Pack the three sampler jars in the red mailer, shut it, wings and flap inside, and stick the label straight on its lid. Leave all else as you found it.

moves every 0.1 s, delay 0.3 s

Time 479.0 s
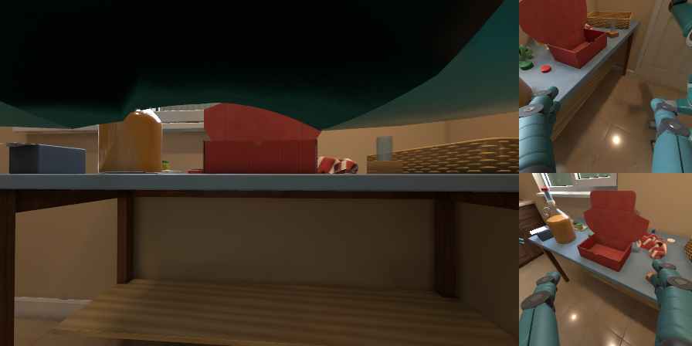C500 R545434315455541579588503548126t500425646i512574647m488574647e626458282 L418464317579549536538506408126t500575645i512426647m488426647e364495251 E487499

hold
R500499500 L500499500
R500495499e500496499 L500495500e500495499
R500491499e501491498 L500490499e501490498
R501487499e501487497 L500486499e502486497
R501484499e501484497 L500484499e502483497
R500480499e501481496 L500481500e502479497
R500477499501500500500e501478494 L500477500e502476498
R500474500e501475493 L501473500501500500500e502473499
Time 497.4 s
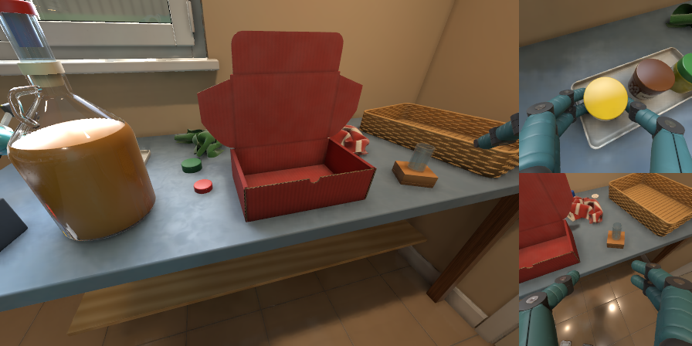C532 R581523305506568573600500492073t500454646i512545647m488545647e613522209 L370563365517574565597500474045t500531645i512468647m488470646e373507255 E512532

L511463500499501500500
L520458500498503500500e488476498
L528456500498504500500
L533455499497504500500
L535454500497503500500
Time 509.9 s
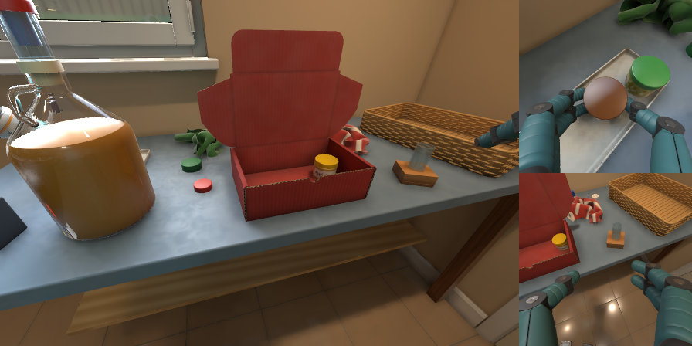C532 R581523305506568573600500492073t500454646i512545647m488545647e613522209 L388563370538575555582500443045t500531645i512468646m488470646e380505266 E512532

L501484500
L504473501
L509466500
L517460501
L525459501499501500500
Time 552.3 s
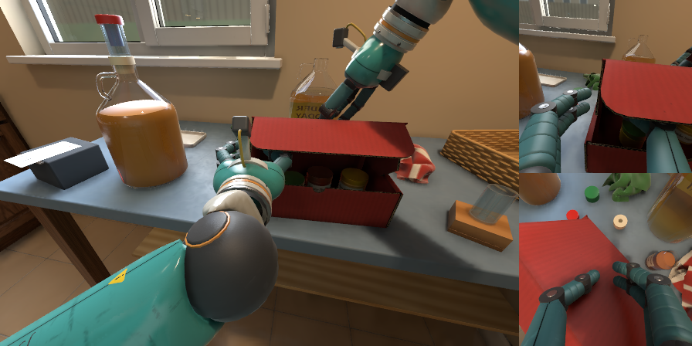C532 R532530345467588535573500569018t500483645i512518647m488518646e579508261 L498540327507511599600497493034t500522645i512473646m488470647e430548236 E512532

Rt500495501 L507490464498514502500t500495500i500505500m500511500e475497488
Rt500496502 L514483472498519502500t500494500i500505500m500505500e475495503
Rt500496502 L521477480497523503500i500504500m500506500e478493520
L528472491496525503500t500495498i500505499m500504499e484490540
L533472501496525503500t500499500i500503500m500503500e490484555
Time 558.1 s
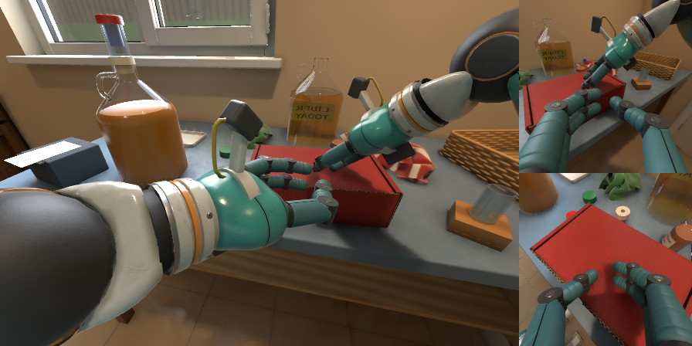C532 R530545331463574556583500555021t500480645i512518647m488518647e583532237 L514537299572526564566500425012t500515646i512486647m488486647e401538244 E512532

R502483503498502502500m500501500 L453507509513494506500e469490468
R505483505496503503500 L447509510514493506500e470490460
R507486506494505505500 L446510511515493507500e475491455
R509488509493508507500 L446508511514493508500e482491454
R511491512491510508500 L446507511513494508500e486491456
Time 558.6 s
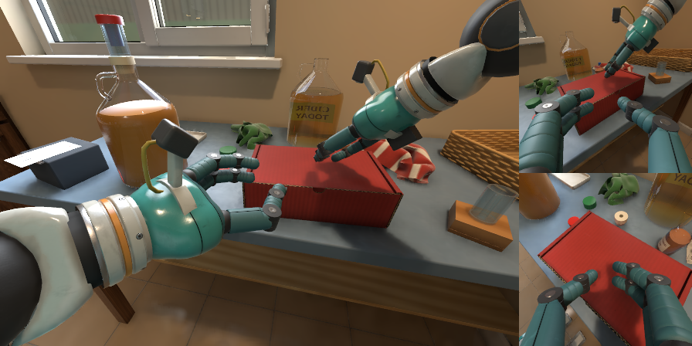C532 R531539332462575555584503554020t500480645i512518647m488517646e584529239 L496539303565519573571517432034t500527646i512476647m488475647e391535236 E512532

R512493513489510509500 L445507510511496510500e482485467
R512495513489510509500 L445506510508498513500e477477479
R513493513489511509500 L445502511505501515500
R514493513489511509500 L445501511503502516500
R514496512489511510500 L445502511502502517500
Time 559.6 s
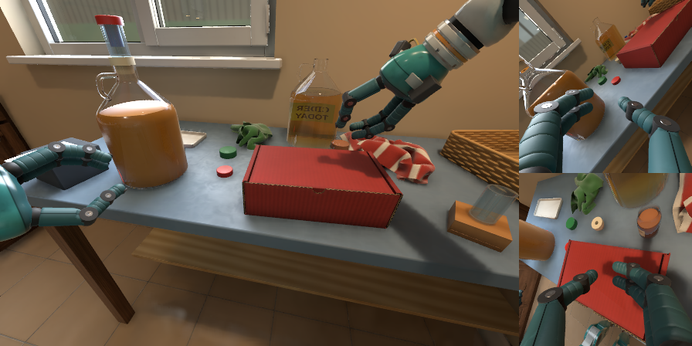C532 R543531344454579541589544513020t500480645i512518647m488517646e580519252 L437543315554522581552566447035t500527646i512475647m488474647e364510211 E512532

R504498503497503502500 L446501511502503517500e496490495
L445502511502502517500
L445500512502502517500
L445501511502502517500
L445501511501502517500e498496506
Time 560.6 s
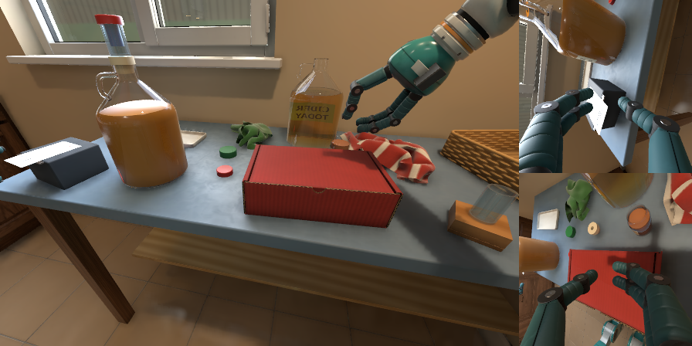C532 R546529347452579538585552501020t500480645i512518647m488517646e580514256 L378545328541547578496586450035t500527646i512475647m488474647e358497209 E512532

R500500500 L484500503
L495500501500500502500
hold
L500500500
L500501501
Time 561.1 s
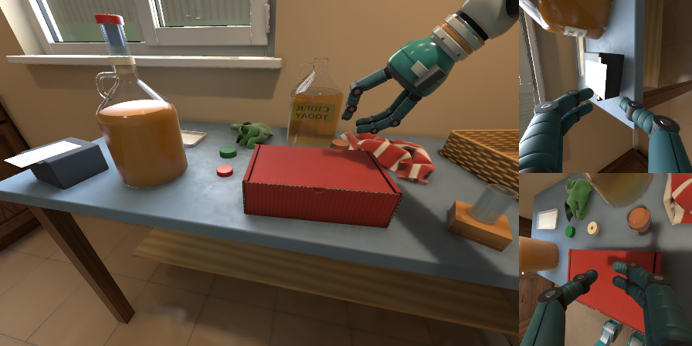C532 R546529347452579538585552501020t500480645i512518647m488517646e580514256 L361545331534553578479585452035t500527646i512475647m488474647e358496215 E512532

L504505505
L509509510500501500500t500499500i500501500
L512513516t500496499i500504499m500503499
L513514520500502500500t500496500i500504500m500503500
L512511521t500495500i500505500m500505500
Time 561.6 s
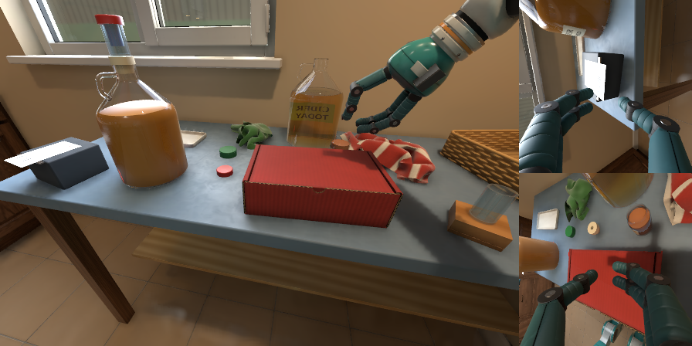C532 R546529347452579538585552501020t500480645i512518647m488517646e580514256 L362546333534553578479585452035t500527646i512475647m488474647e358496216 E512532

L510508519t500496500e506509518
L507504514t500499500i500501500m500501500e504506513
L505502510t500495498i500505498m500503499
Lt500499500i500501500m500502500
Lt500497499i500503499
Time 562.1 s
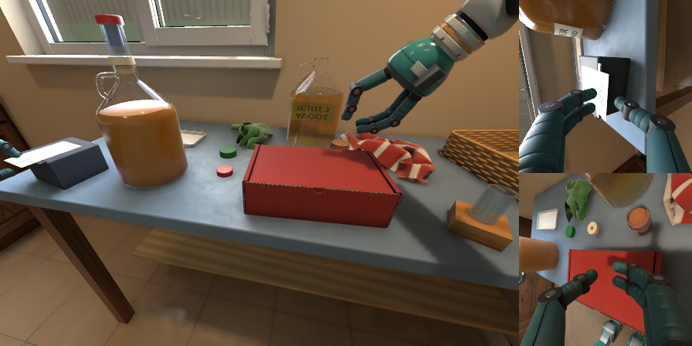C532 R546529347452579538585552501020t500480645i512518647m488517646e580514256 L369552343536553577478585452025t500521645i512480647m488479646e361502226 E512532

L500500500t500495499i500504499m500504499
Lt500497500i500504500m500504500
Lt500498501i500503501m500504500
Lt500498501i500502501m500503501
Lt500497501i500504501m500504501
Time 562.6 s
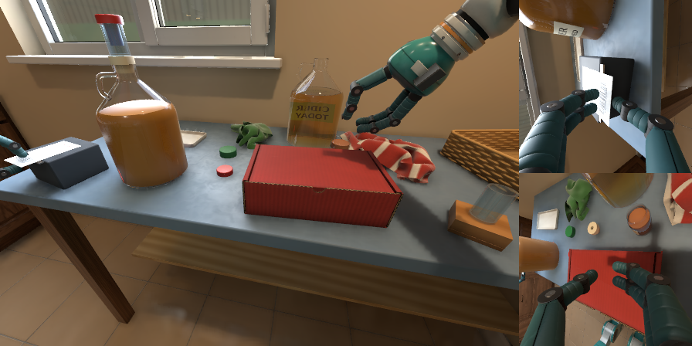C532 R546529347452579538585552501020t500480645i512518647m488517646e580514256 L369552345536553577478585452017t500517644i512484646m488482646e361502228 E512532

Lt500496500i500505500m500504500
Lt500496500i500505500m500505500
Lt500495500i500506500m500506500
Lt500496500i500505500m500505500
Lt500496500i500502500m500505500
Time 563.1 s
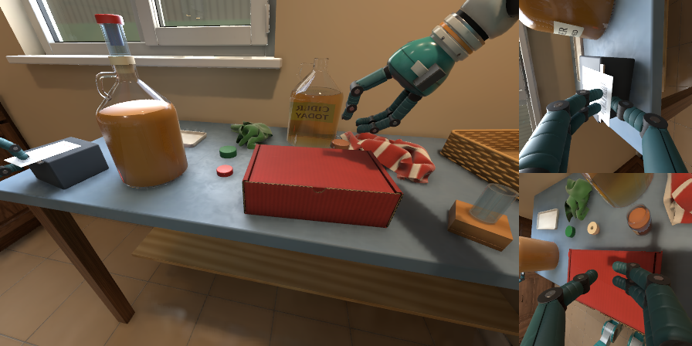C532 R546529347452579538585552501020t500480645i512518647m488517646e580514256 L369552345535553577478585452008t500513645i512489647m488487647e361502228 E512532

Lt500498499i500503499m500502499
Lt500494497i500506497m500505498
Lt500489494i500510495m500508495
Lt500488494i500511495m500509496
Li500511495m500509496
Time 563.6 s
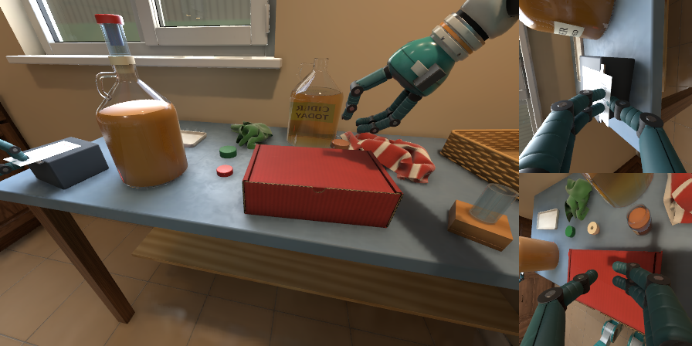C532 R546529347452579538585552501020t500480645i512518647m488517646e580514256 L369552345536553577478585452001t500510646i512492647m488492647e361502228 E512532

L500501499
hold
hold
L500498500
L500495501
L501490502
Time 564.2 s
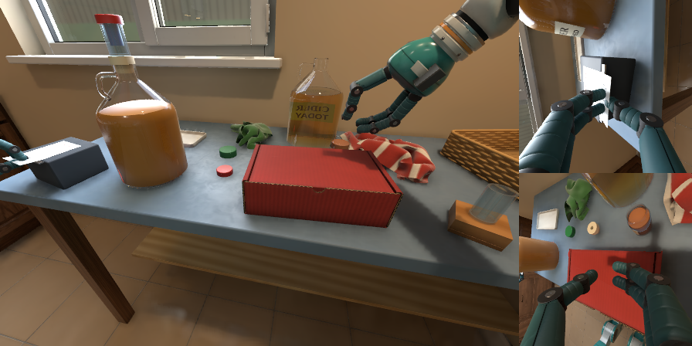C532 R546529347452579538585552501020t500480645i512518647m488517646e580514256 L369552345536552577478585452000t500508644i512493647m488493646e361502228 E512532

L501486503
L501479502
L501473502
L500469501
L500466499
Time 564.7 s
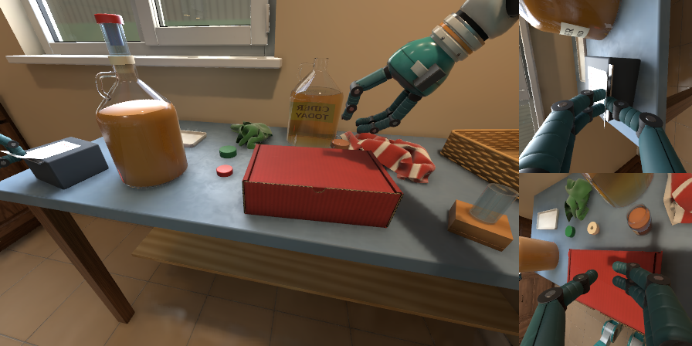C532 R546529347452579538585552501020t500480645i512518647m488517646e580514256 L370548345536553577478585452000t500507644i512494646m488493646e360499229 E512532

L505468493500500498500
L512474487500499495500e494483484
L522486479500498490500e497496475
L532496472500497487500
L538502468501497485500
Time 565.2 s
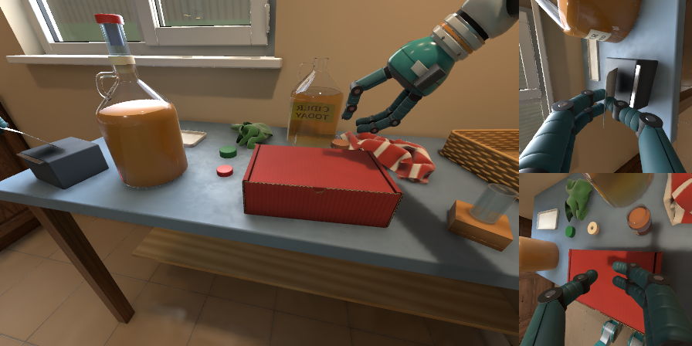C532 R546529347452579538585552501020t500480645i512518647m488517646e580514256 L371532345536553577479585452000t500506644i512494646m488494646e356487226 E512532

L540508465500498483500
L541507465500498482500
L541506466501497483500
L542507465501497484500
L543507466500497484500
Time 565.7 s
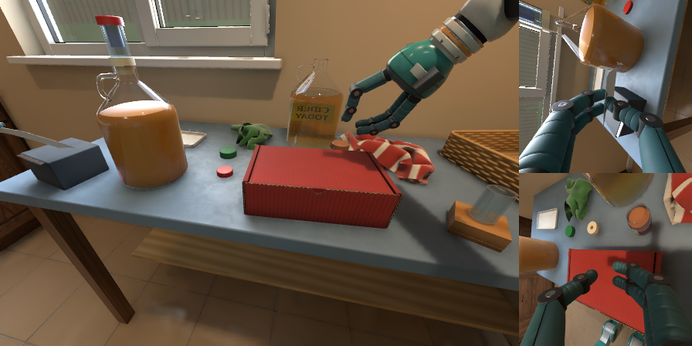C532 R546530347451579538585552501020t500480645i512518647m488517646e580514256 L388530329544543579502587451000t500506644i512494646m488493646e355487211 E512532

L544505474501498486500
L547503483503499488500
L550499496505500493500
L552496507507500497500
L553494513507501498500t500492496e494502550
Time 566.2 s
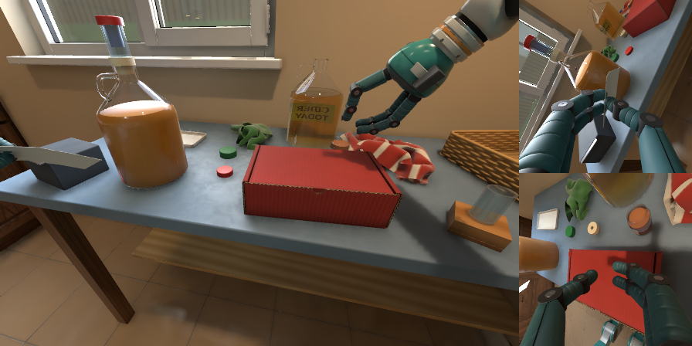C532 R546530347451579538585552501020t500480645i512518647m488517646e580514256 L411533312549529582531583453000t500506644i512494646m488493646e360495196 E512532

L553493515507501499500e496504555
L553493515508500500500e504514554
L553493515508500500500
L554493515507500500500
L553494514506500500500
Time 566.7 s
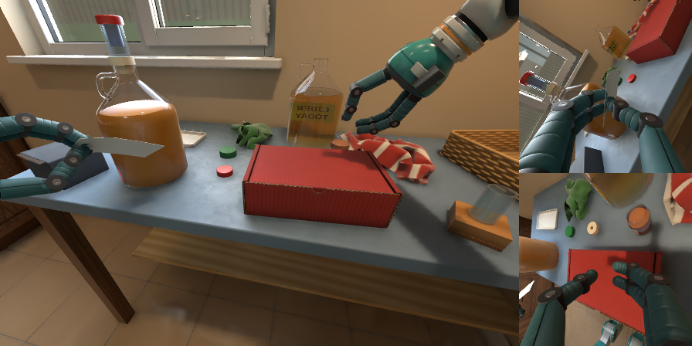C532 R546530347452579538585552500020t500480645i512518647m488517646e580514256 L438530314551515585537585462000t500506644i512494646m488493646e359500213 E512532

L553494514504499503500
L554495514502498506500e535523551
L554497514498496509500e541518557
L555499514494494512500e551517558
L555500513492493515500e561515556
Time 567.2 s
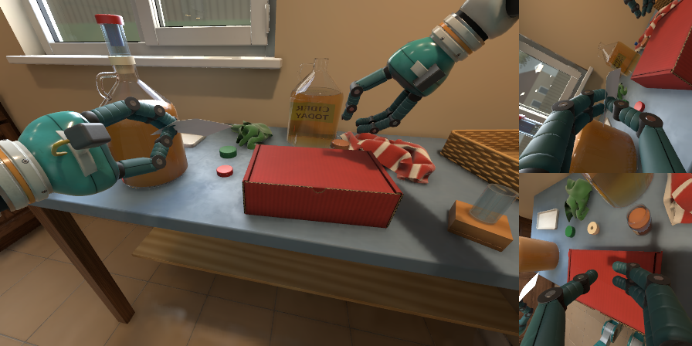C532 R546529347452579538585552500020t500480645i512518647m488517646e580514256 L467527322549505587536589474000t500506644i512494646m488494646e372517237 E512532

L555499512491493516500e570511552
L555501512490493516500e576506546
L555501512491493516500e580500538
L555500512491493516500e581493531
L552501511491493515500e577487523
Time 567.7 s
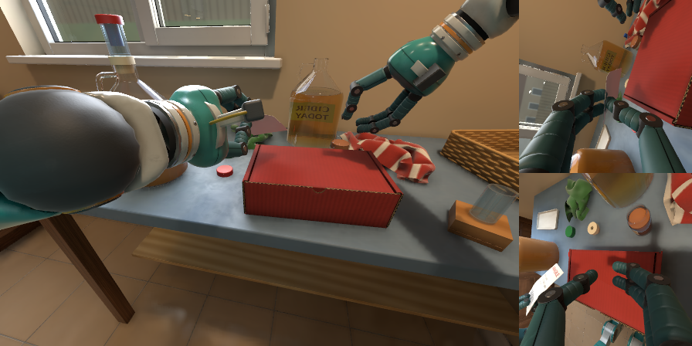C532 R546529347452579538585552501020t500480645i512518647m488517646e580514256 L496527329537524590517593468000t500507644i512494646m488494646e402526266 E512532

L542501509493494512500e563485514
L531500506495496509500e546487508
L516500503497498505500
hold
hold
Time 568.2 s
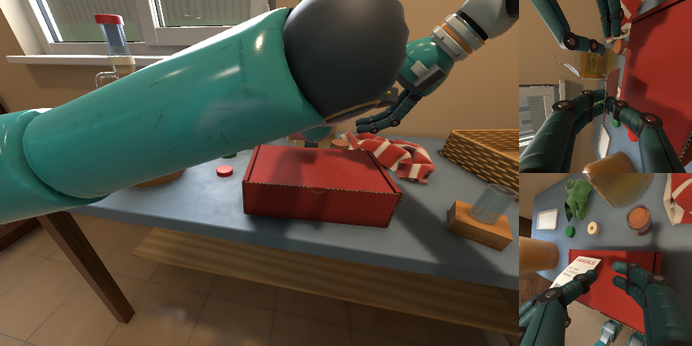C532 R546529347452579538585552501020t500480645i512518647m488517646e580514256 L522528335516544588496590456000t500507644i512494646m488493646e441522281 E512532

hold
R496501502 L499505501500499499500
R491503503 L499511501
R486504505 L498516500501499499500t500493497i500510495m500509496
R484504506 L497518498501499499500
